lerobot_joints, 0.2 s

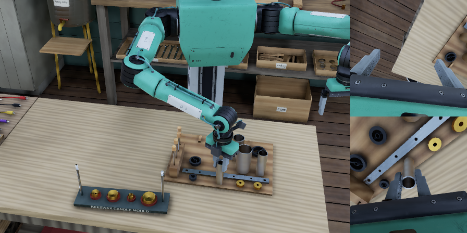R joints 89 17 -101 72 93 -80 -80, 683 -62 872, -1 0 -100, 71 71 -1, 26. L joints 101 54 -92 91 97 -97 37, 622 357 1048, 0 0 -100, 0 -100 0, 110. Torso joints 598. Camera 1808 -307 1923, -81 6 -59, 8 100 -1
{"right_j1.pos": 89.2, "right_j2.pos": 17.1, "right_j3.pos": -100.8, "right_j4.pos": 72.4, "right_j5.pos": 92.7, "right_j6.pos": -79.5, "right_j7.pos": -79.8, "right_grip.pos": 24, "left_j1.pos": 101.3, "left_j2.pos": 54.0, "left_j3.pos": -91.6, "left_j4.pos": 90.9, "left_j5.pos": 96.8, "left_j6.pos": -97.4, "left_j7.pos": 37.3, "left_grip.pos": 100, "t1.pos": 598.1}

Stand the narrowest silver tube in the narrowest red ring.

{"right_j1.pos": 89.9, "right_j2.pos": 17.2, "right_j3.pos": -100.9, "right_j4.pos": 72.6, "right_j5.pos": 93.2, "right_j6.pos": -79.9, "right_j7.pos": -79.9, "right_grip.pos": 1, "left_j1.pos": 101.3, "left_j2.pos": 54.1, "left_j3.pos": -91.6, "left_j4.pos": 91.0, "left_j5.pos": 96.8, "left_j6.pos": -97.4, "left_j7.pos": 37.3, "left_grip.pos": 100, "t1.pos": 598.1}
